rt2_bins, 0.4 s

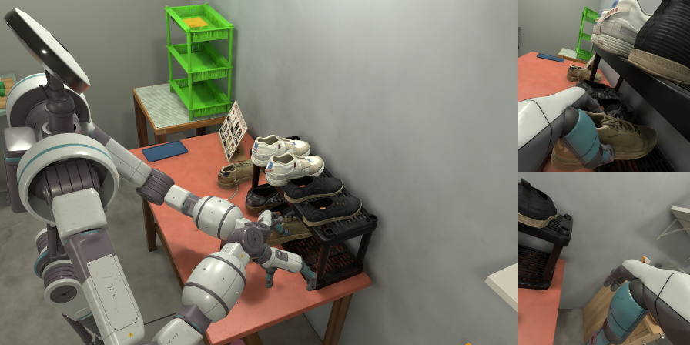R 568 -444 247, 15 -8 -99, 85 -50 17, 108, tips 22 -7 153, 30 122 154, 6 122 154. L 757 -107 119, 76 -4 -65, -4 -100 1, 44, tips 22 -23 153, 31 -89 154, 6 -88 153. Base. Camera -20 -1189 1399, 40 69 -61, 88 -46 7

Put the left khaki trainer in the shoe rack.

0 128 128 128 128 128 128 23 128 128 128 128 128 128 128 128 128 161 126 106 127 119 122 192 127 131 129 128 126 129 128 126 129 128 128 128
